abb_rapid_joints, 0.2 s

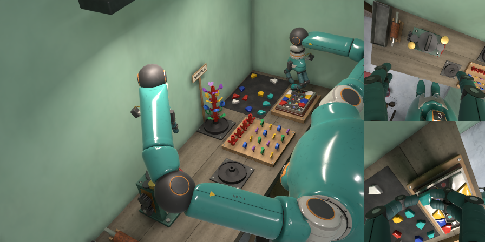R joints -40 72 64 102 -90 93 30, 225 -639 55, 1 0 -100, -74 68 -1, 19, tips 0 -19 129, 12 17 130, -12 17 130. L joints 131 49 -62 79 -72 114 -23, 501 79 308, 0 0 -100, 0 -100 0, 126, tips 0 75 145, 12 -74 147, -12 -74 147. Torso joints 399. Base. Camera 78 821 1080, 34 -70 -63, -93 -34 -13
T_ROB_R: MoveAbsJ [-39.5,72.1,64.3,101.9,-89.7,93.0,30.4], vmax, fine, tool0;
T_ROB_R: g_MoveTo 19.0;
T_ROB_R: Set_thumb [0.0,-18.7,129.5];
T_ROB_R: Set_index [11.5,17.4,130.2];
T_ROB_R: Set_middle [-11.5,17.4,130.2];
T_ROB_L: MoveAbsJ [130.8,48.7,-62.2,79.4,-71.6,114.0,-23.2], vmax, fine, tool0;
T_ROB_L: g_MoveTo 126.1;
T_ROB_L: Set_thumb [0.0,75.1,145.4];
T_ROB_L: Set_index [11.5,-74.0,146.6];
T_ROB_L: Set_middle [-11.5,-74.0,146.5];
Set_torso [399.0];
Set_base [0.0,0.0,0.0];

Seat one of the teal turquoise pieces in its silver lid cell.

T_ROB_R: MoveAbsJ [-39.0,71.8,63.3,101.6,-89.6,92.1,29.3], vmax, fine, tool0;
T_ROB_R: g_MoveTo 4.4;
T_ROB_R: Set_thumb [0.0,-14.1,126.2];
T_ROB_R: Set_index [11.5,13.5,128.4];
T_ROB_R: Set_middle [-11.5,13.7,128.5];
Set_base [-0.1,0.1,0.0];
